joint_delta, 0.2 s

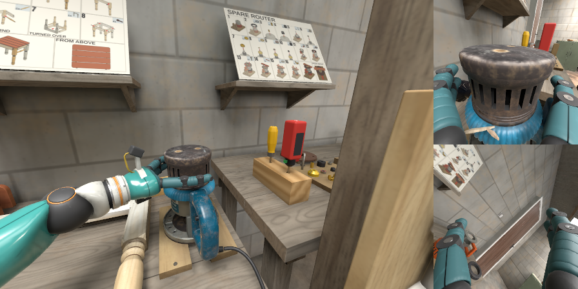R joints 7 32 38 127 23 -18 49, 461 -519 1157, 89 -20 41, -45 -47 76, 126, tips 0 -75 146, 12 74 147, -12 74 147. L joints 26 21 -11 93 95 -26 19, 584 90 871, 72 -70 0, -70 -72 0, 126, tips 0 83 140, 12 -82 142, -12 -82 141. Torso joints 453. Base. Head 1 16. Camera 199 2 1044, 96 2 -28, 2 -100 0

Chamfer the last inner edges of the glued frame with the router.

R500501500499500501500500t500500500i500500500m500500500 L515493494484493505504500t500500500i500500500m500500500 B500500500
